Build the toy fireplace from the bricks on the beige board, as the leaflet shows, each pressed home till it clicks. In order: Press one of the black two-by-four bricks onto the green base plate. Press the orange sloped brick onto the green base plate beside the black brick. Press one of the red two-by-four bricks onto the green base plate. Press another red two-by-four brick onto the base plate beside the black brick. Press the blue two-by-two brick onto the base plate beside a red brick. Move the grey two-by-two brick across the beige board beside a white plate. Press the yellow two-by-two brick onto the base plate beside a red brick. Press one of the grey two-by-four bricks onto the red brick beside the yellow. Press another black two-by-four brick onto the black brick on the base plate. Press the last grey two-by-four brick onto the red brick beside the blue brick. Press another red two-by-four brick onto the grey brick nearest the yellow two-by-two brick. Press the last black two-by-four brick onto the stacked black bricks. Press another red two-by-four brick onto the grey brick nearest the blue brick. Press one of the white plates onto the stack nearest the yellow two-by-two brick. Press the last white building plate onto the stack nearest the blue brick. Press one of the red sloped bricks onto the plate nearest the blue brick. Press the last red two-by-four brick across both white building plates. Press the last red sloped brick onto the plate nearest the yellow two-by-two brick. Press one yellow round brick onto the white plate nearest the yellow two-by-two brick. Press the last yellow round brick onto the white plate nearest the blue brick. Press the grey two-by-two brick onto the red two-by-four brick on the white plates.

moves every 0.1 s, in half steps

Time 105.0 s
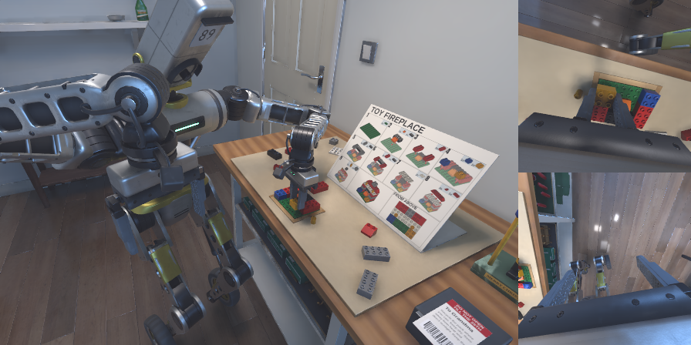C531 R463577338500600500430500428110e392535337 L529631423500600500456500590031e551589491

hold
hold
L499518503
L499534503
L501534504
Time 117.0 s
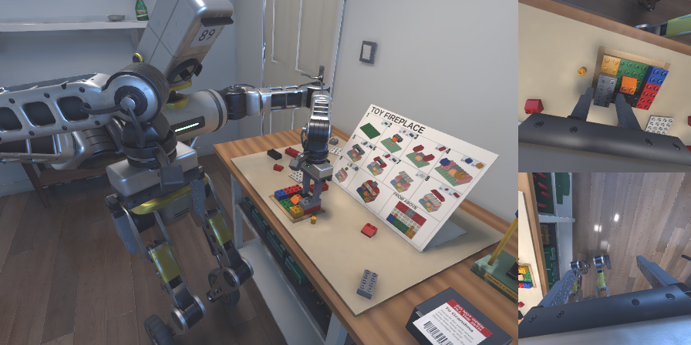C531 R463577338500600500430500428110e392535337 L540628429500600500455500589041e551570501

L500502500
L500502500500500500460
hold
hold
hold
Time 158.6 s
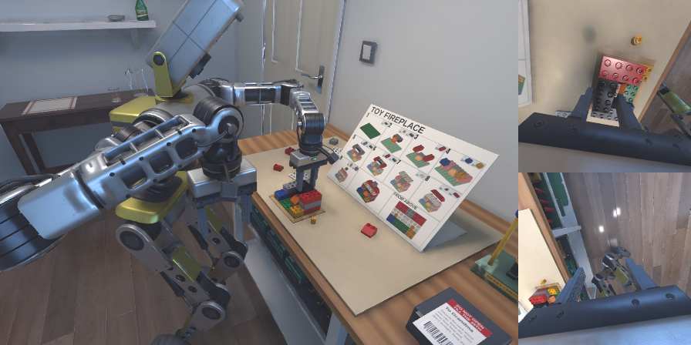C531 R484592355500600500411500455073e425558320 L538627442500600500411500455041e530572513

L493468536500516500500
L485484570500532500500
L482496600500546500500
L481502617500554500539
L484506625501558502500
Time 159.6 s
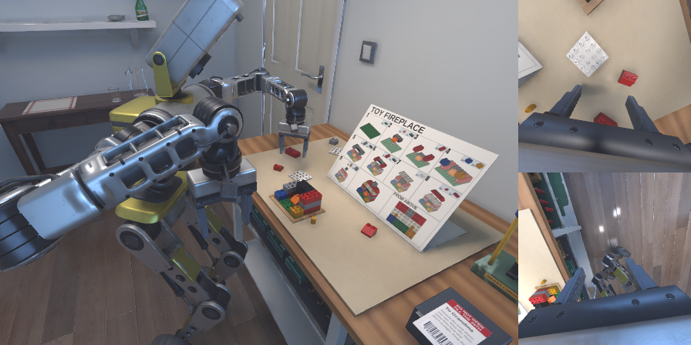C531 R484592355500600500411500455073e425559320 L533627499500600499410500543080e501572561

L513516624502558499500
L517518618502556499500
L518520599502548499500
L513522573500536500500
L508516537500518500500
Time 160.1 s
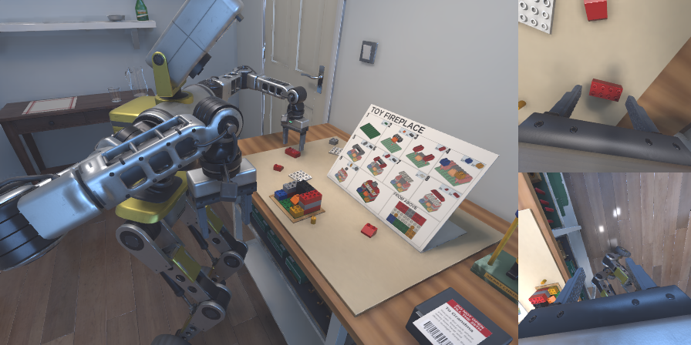C531 R484592355500600500411500455073e425559320 L537632525500600499435501576080e482571571

L502512512503506501500
hold
hold
hold
L499522498499502498500
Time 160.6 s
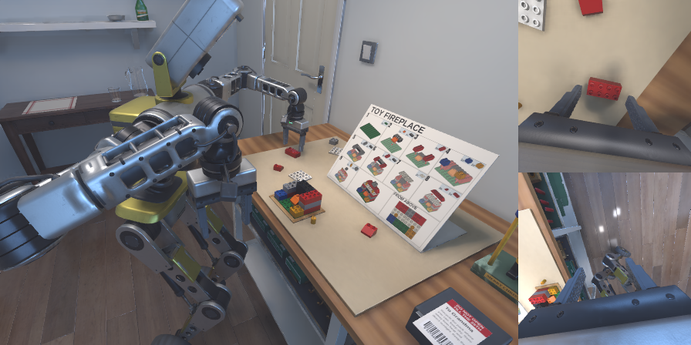C531 R484592355500600500411500455073e425558320 L537634525500600500436500577080e482571571

L499542498
L500538500500502500500
L500518500
L500506500
hold
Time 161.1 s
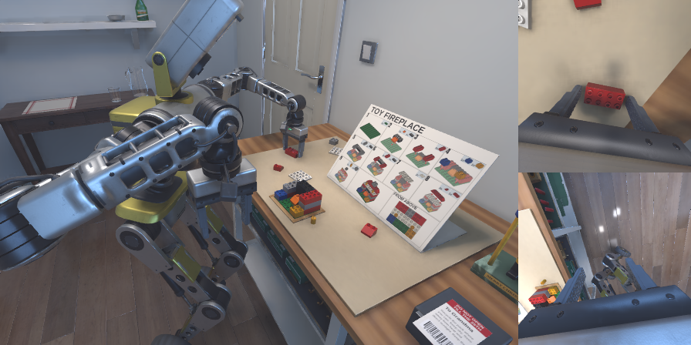C531 R484592355500600500411500455073e425558320 L537640525500600500437500577080e482572571

hold
L500500500500500500470
hold
hold
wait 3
L500482500
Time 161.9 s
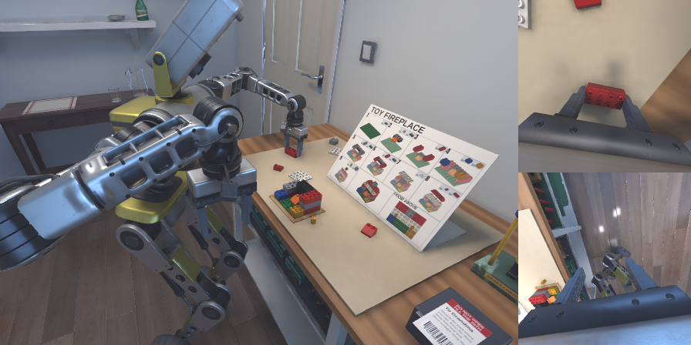C531 R484592355500600500411500455073e425558320 L537640525500600500437500577063e483572571

L500466494500496500500
L496458463500480500500
L493460427500462500500
Re498500501 L489464396500446500500e566498470
L485468377498436501500e584494454
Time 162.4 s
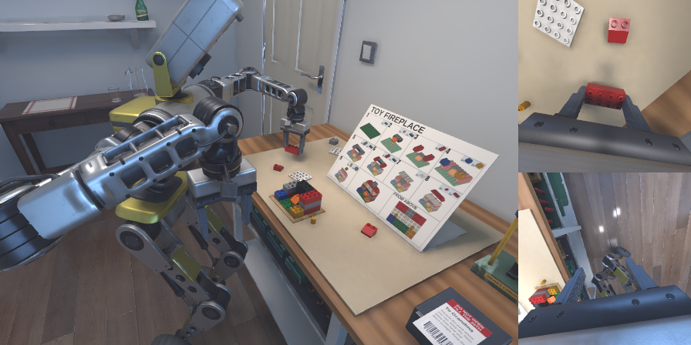C531 R484592355500600500411500455073e424558320 L536631515500600500423500564063e490572567

L486470368500432500500e595494442
L484474366498430501500e599494424
L486476368498428501500e593488411
L486478368498428501500
L486480366500430500500
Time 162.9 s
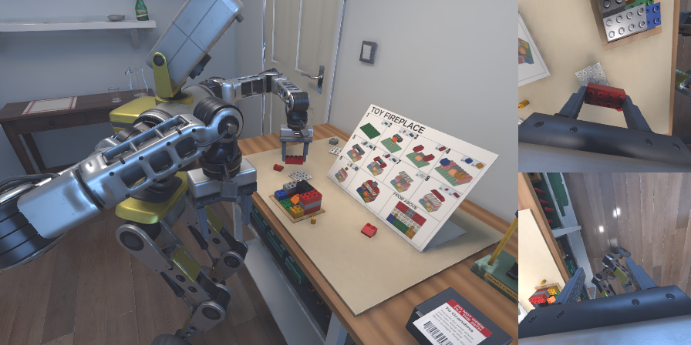C531 R484592355500600500411500455073e424558320 L532623476500600500400500499063e516569546

L485482370500432500500
L488490392497442499500
L491498421497456499500
L495504458497476499500
L499506485
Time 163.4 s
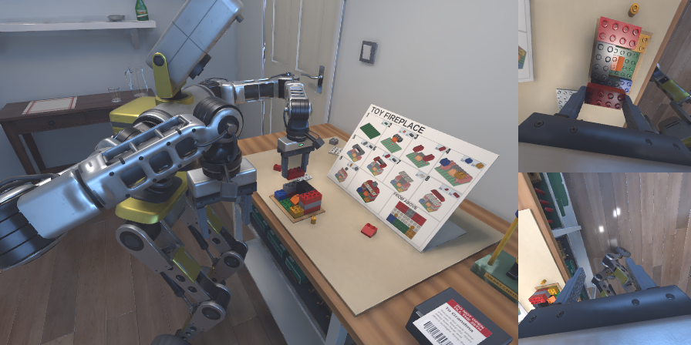C531 R484592355500600500411500455073e424558320 L529621451500600500411500455063e528568523

L500504500
hold
hold
hold
L501518502
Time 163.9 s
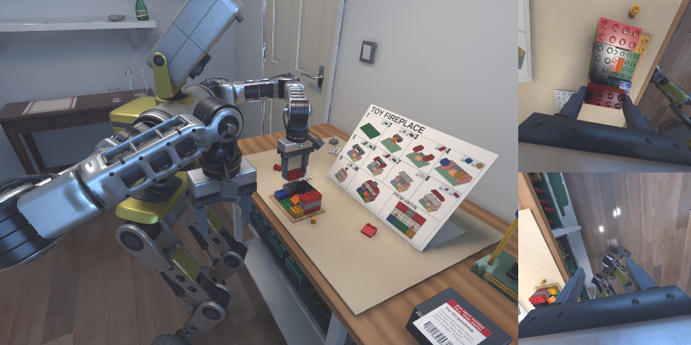C531 R484592355500600500411500455073e424558320 L529622451500600500411500455063e528569523

L499534503
L499532496
L500522494
L506514498
L510508505500500500500
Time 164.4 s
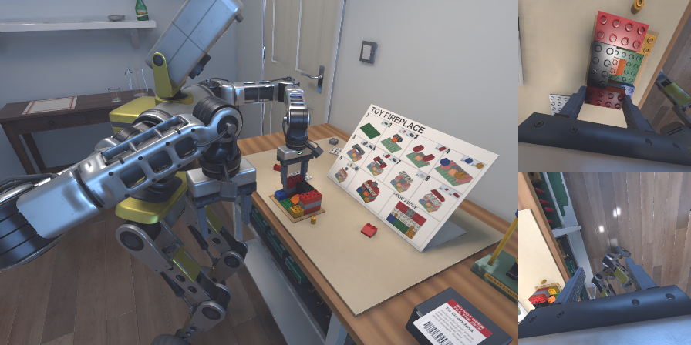C531 R483592355500600500411500455073e424558320 L529628450500600500411500455063e528572523

L503506501
L492506496
L492514496
L498522501
L501524502
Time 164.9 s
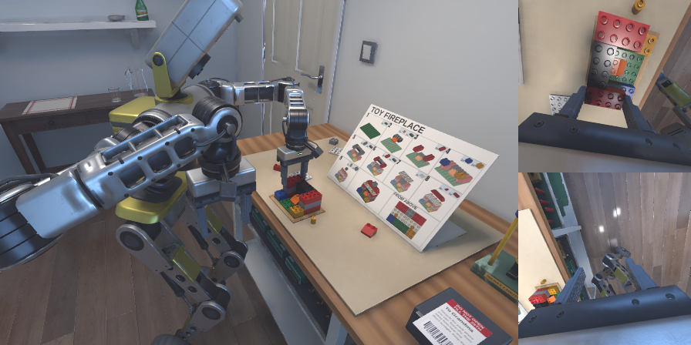C531 R483592355500600500411500455073e424558320 L529628450501600499411501455064e528572523

hold
hold
L501522502498500501500
hold
L500522500503500501500
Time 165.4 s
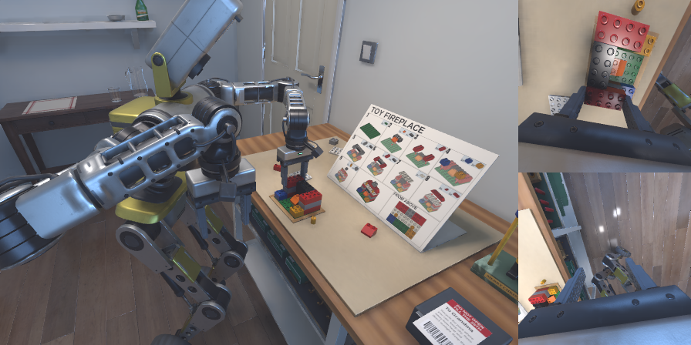C531 R483592355500600500411500455073e424558320 L529628450501600498411500455063e528572523

L500522500508502504500
L500522500504502501500
L500520500501500497500
L501520502500500500500
L501520502497500503500
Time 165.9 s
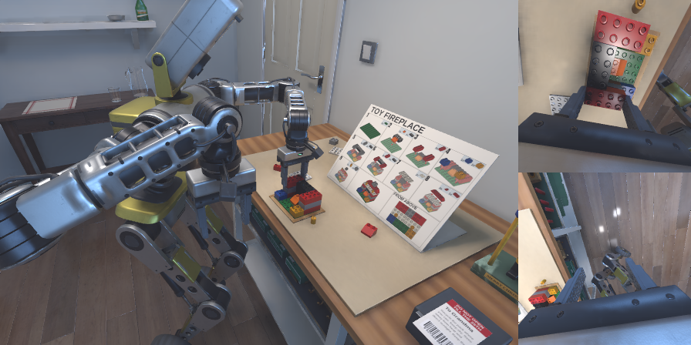C531 R483592355500600500411500455073e424558320 L529629450500600500411500455063e528572522

hold
L500522500500500500500
hold
hold
L499512503
L497504503
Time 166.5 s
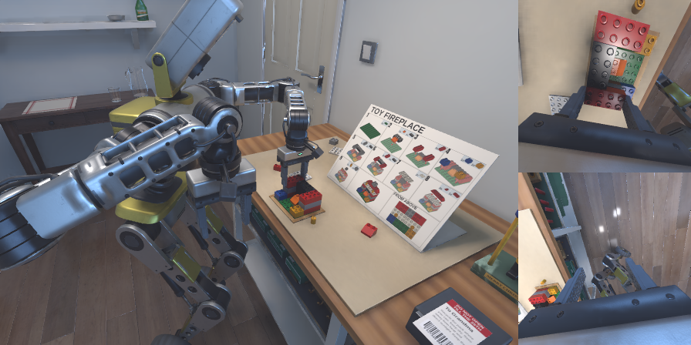C531 R484592355500600500411500455073e424558320 L529629450500600499411500455063e528572523

L502502506
L506504506
L500504500
L492504496
L499504498
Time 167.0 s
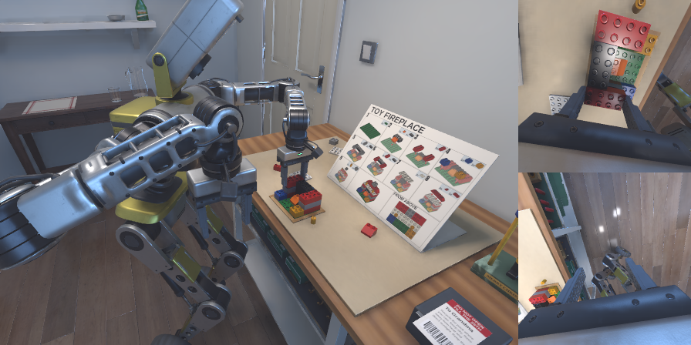C531 R484592355500600500411500455073e424558320 L529629451501600500411500455063e528572523

L507504502
L504502499e501496496
L496502495e502492493
L501502497
L508502499
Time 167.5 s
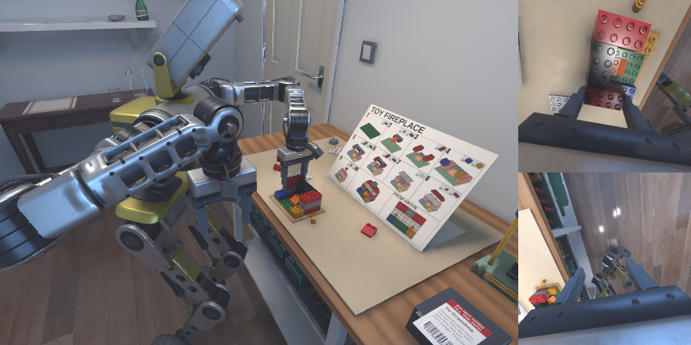C531 R484592355500600500411500455073e424558320 L529629451500600500411500455063e528571522

L503502497
L496502493
L497502499
L502504506
L503512503
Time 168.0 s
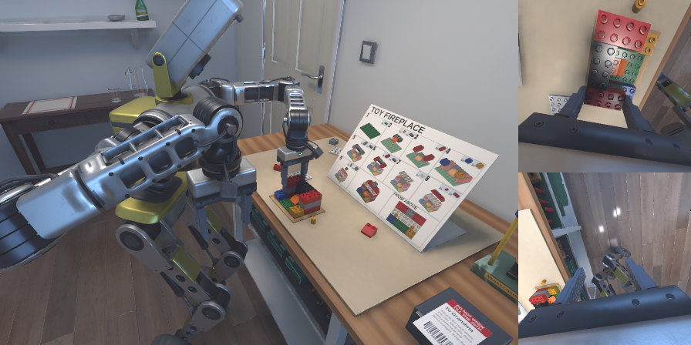C531 R483592355500600500411500455073e424558320 L529629451500600499411500455063e528572523

L502518499
L502520499
hold
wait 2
L502508499
L500502500500500500510
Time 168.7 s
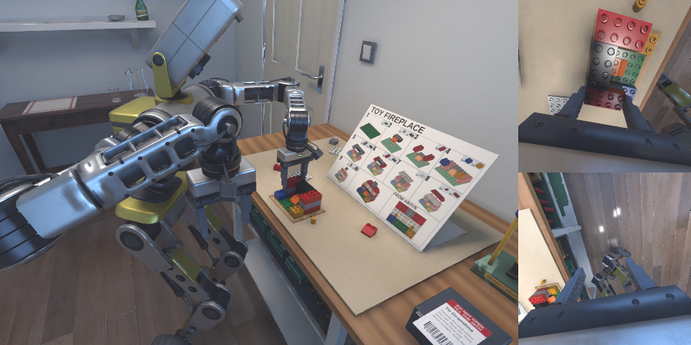C531 R483592355500600500411500455073e424558320 L529630451500600500411500455063e528572523

hold
L500502500
hold
hold
hold
L500480500
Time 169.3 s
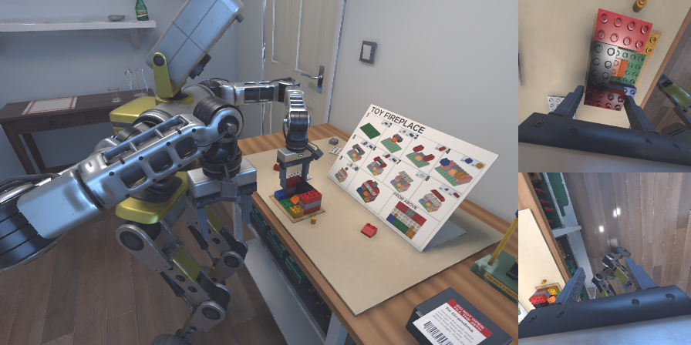C531 R484592355500600500411500455073e424558320 L529630450500600500411500455073e528572523

L500460506
L502454537500496500500
L505460572500490500500
L514474607500486500500
L521490628501484502507
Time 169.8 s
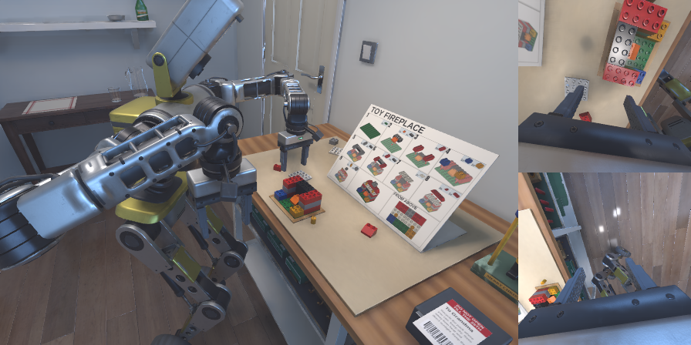C531 R484592355500600500411500455073e424558320 L530620465501600499414500450073e522568537

L532504637501482502500
L541510634502480499500
L556514627502478499500
L569516621500478500500
Re500500500 L583520612500480500500e463500529
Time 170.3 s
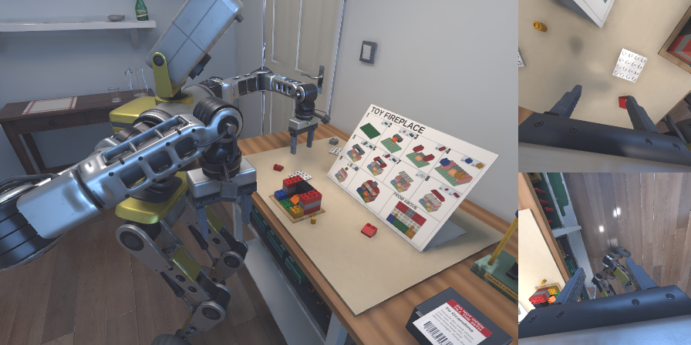C531 R484592355500600500411500455073e424558320 L543622500500600499425499434080e503571560

L593522604502480499500
L606524592502480499500
L612526579502480499500
L616524565502482499500
L615522555502484499500
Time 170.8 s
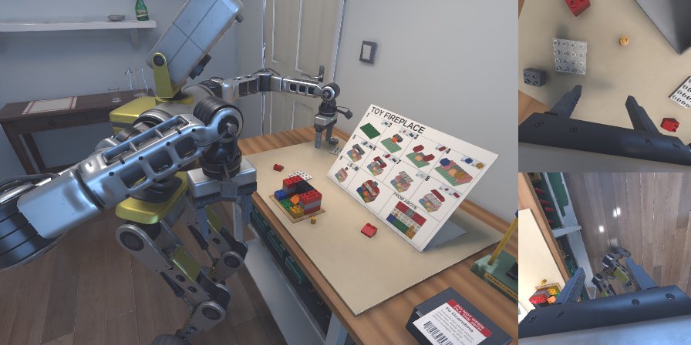C531 R484592355500600500411500455073e424558320 L571628524499600500438499422080e507572556

L606522541501486497500
L591520527501488497500
L557514513
L523510501
L506506498
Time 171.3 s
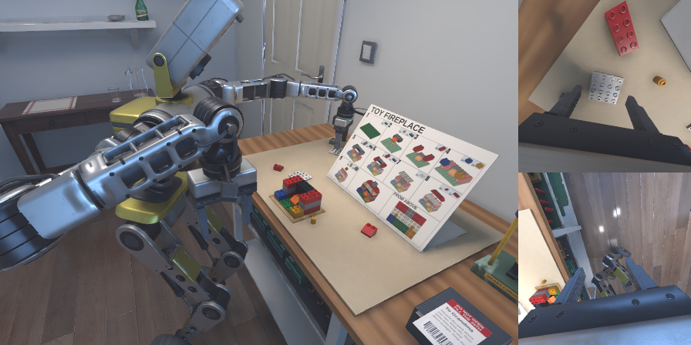C531 R484592355500600500411500455073e424558320 L589633531499600500444499417080e518574543

hold
hold
L501500497500498500500
hold
L499502498
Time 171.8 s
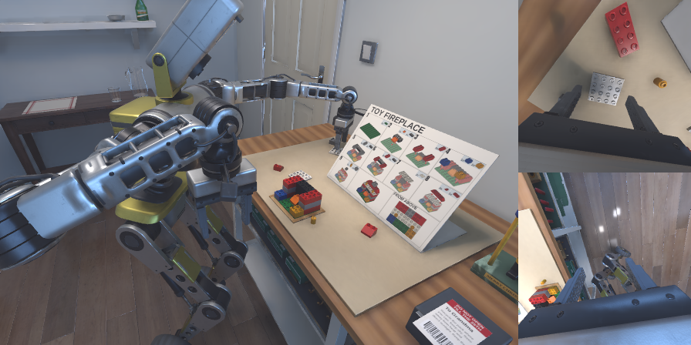C531 R484592355500600500411500455073e424558320 L589633531500600500445500416080e518574542

L499522496
L500548494
L501546496
L499526498
L500508500
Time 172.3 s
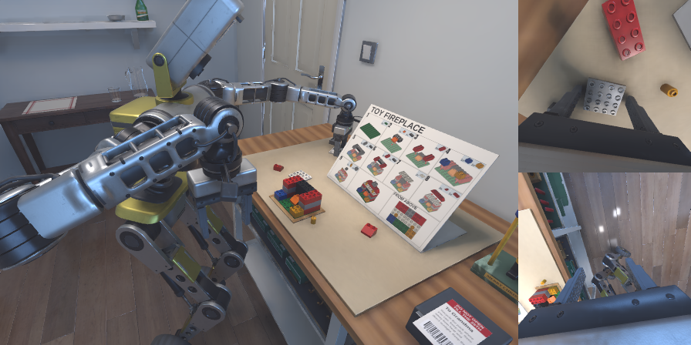C531 R484592355500600500411500455073e424558320 L589641530500600500445500416080e519578542

hold
hold
L500500500500500500470
hold
hold
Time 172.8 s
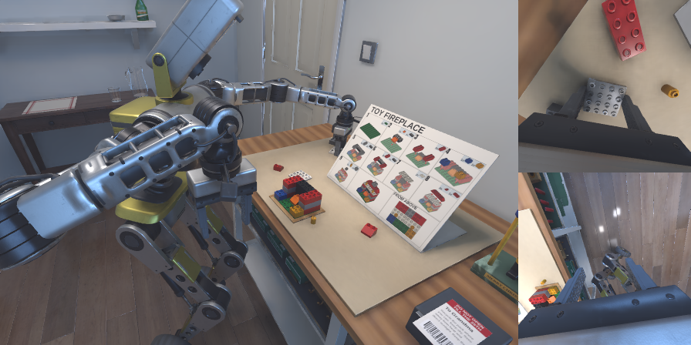C531 R484592355500600500411500455073e424558320 L589642530500600500445500416063e519578541

hold
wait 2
L500482500
L495466497
L465462488500504500500
L431470474500508500500
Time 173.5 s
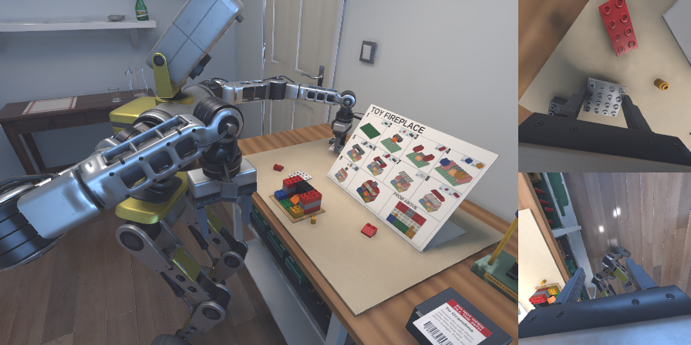C531 R484592355500600500411500455073e424558320 L586636529500600500444500417063e516575545

L404474462500510500500e443482569
L391474449498514501500e439482564
L388474440499514503500e448486548
L389474431499514503500
L396474420499516503500
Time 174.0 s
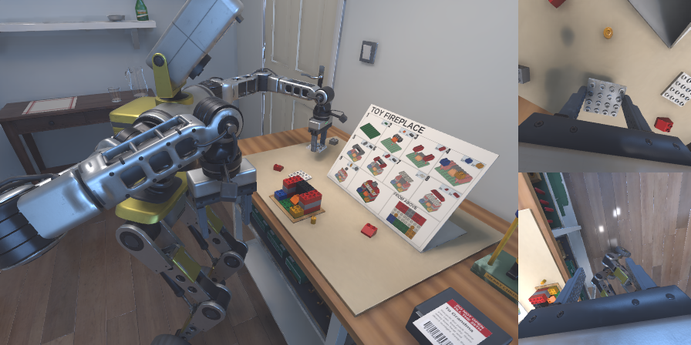C531 R484592355500600500411500455073e424558320 L559629515501600500435501424063e502572560

L405476413501518502500
L416476403501518502500
L426476394499516503500
L440476385499516503500e557490448
L454478378501518502500e572484424
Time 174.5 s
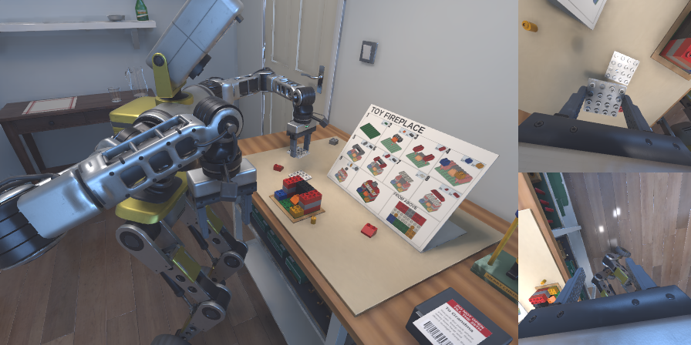C531 R484592355500600500411500455073e424558320 L538622488500600500424500435063e509570554

L469482373500518500500e577486406
L481484371498516501500e570490399
L493486370498516501500e564492387
L504492370498516501500e553490378
L517500370498514501500
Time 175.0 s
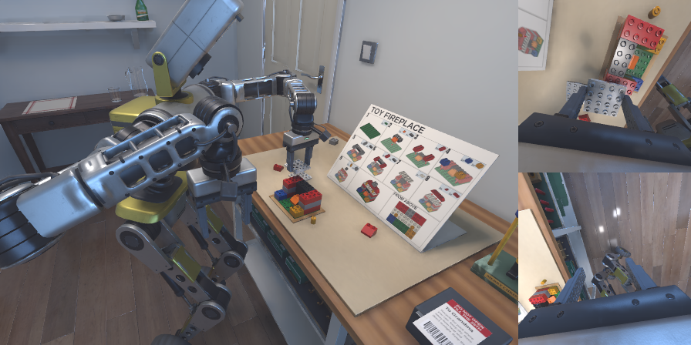C531 R484592355500600500411500455073e424558320 L534619454500600501415500448063e527567525

L524504379497514499500
L521514403499510498500
L518524433499506498500
L512520467
L506512492497502499500
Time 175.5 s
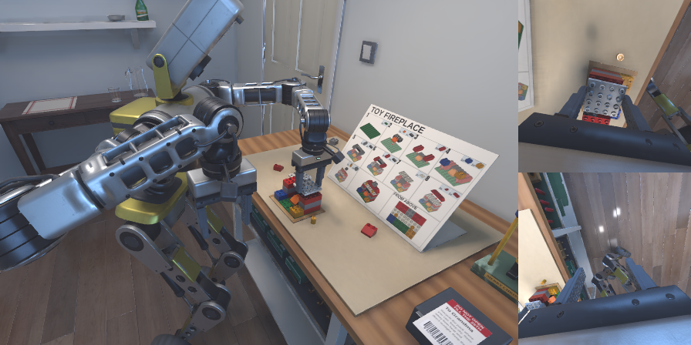C531 R484592355500600500411500455073e425559320 L538622431500600501411500455063e531568503

hold
hold
hold
L502510499
L501518497
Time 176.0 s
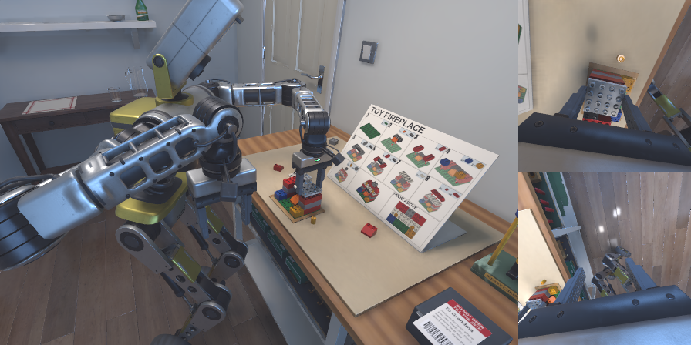C531 R484592355500600500411500455073e425559320 L539624431500600500411500455063e531569504

L504514501
L508506506
L501506504
L493504498
L499504503
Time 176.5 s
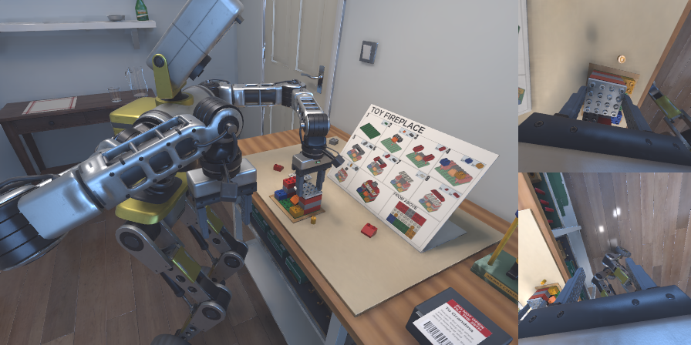C531 R484592355500600500411500455073e424559320 L539625431501600499411500455063e531570504

L506504506501500502500
L506512504
L501520502
L500522500
L500522500501500502500
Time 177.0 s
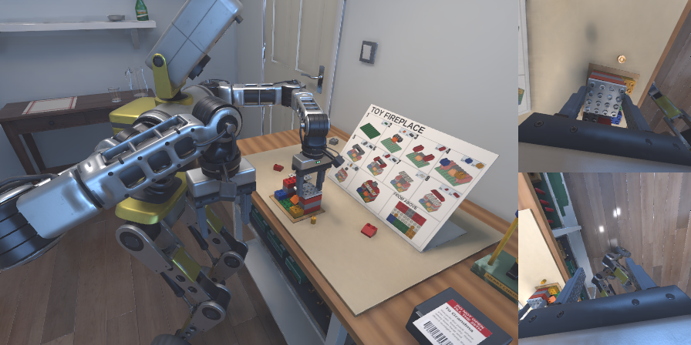C531 R483592355500600500411500455073e424559320 L539625431500600499411500455063e531570504

hold
hold
hold
L501522502
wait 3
L501512502
L501504502502500499510
L501502502
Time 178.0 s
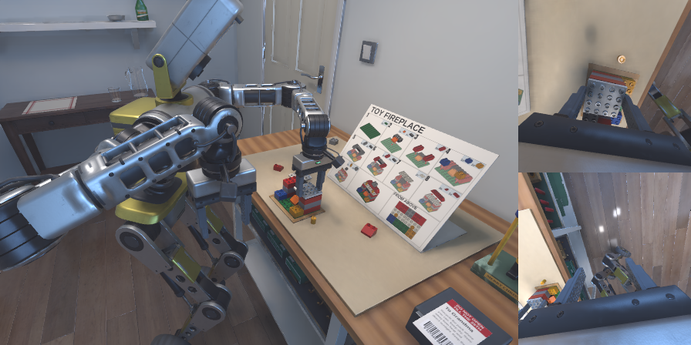C531 R484592355500600500411500455073e424559320 L539626432500600500411500455073e531570504

L500498500
hold
hold
hold
L500484500
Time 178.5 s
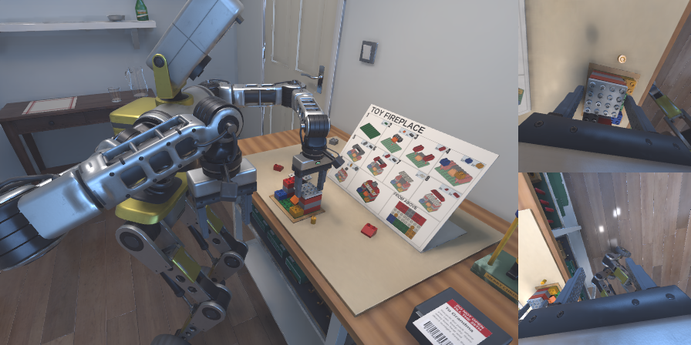C531 R484592355500600500411500455073e425559320 L539626432500600500411500455073e531570504

L502472499
L505480503
L506496506
L506502504
hold
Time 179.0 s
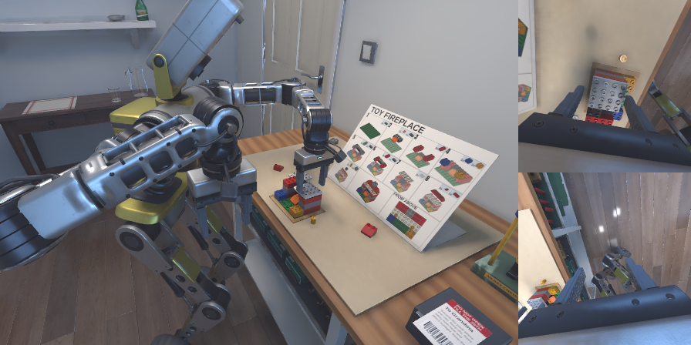C531 R484592355500600500411500455073e425559320 L540622432500600500411500455073e531568504

hold
L500502500500500500460
L500502500500500500460
L500500500500500500460
L500500500500500500462
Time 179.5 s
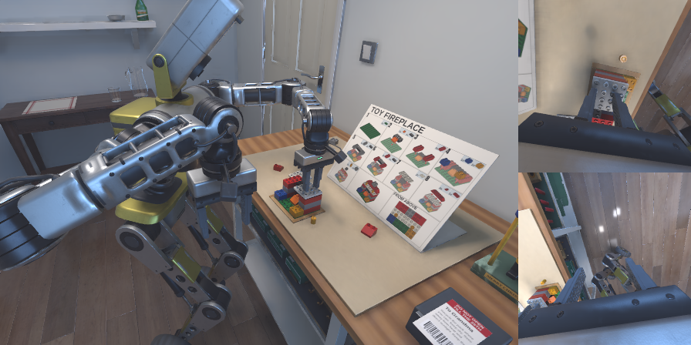C531 R484592355500600500411500455073e425559320 L540622432500600500411500455015e531569504

hold
hold
L500502500
L500512500
L498522501
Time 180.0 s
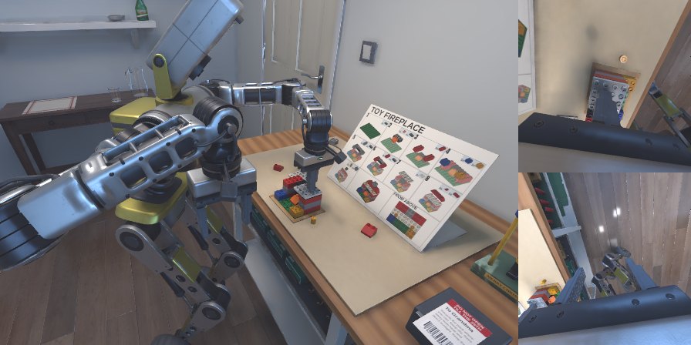C531 R484592355500600500411500455073e425559320 L540623432501600500411500455000e531569504

L498528501
L498538501
L498540501
hold
hold
L498504501
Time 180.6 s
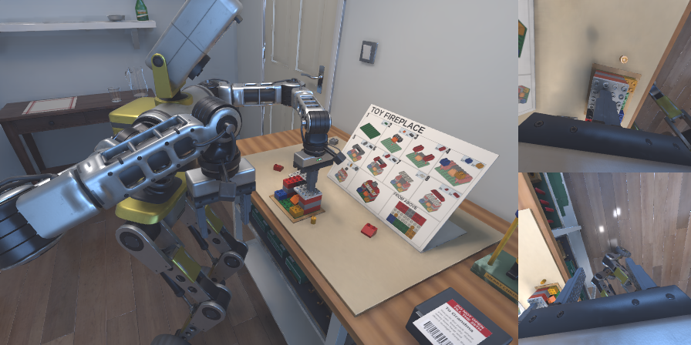C531 R483592355500600500411500455073e424559320 L540623432501600499411501455000e531569504

L498480507
L498468534501498502500
L497472568500494500500
L498486597500492500500
L499494614500492500540
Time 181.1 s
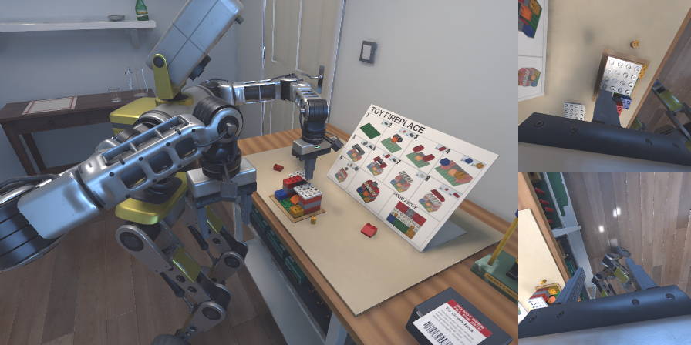C531 R484592355500600500411500455073e424559320 L539618445500600500412500452000e529567517

L497502621500492500540
L497512619501492502540
L499532612501492502540e449512601
L499550601501492502540e448518586
L498560570502496499540e461520555
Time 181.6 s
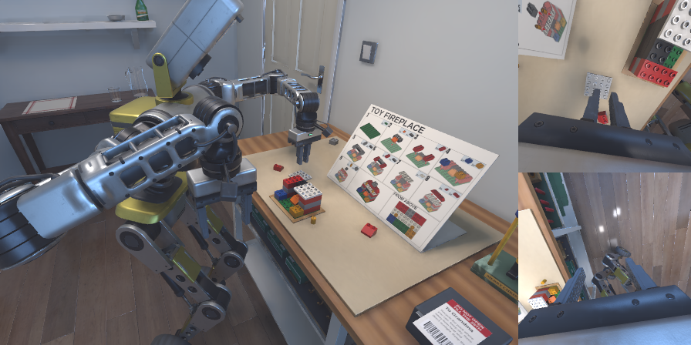C531 R484592355500600500411500455073e424558320 L539624476500600499416500445033e517570545

L499558536502498499540
L500540513500498500538
L499520504
L500506500500500500500
hold
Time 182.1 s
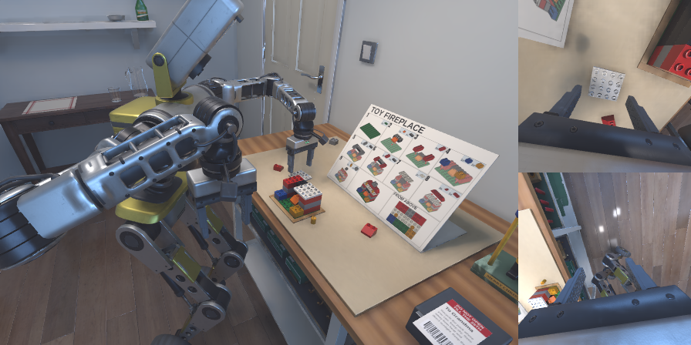C531 R484592355500600500411500455073e424558320 L539633481500600500417500444080e514573548

hold
hold
L499528498
L499554498500502500500
L499546498
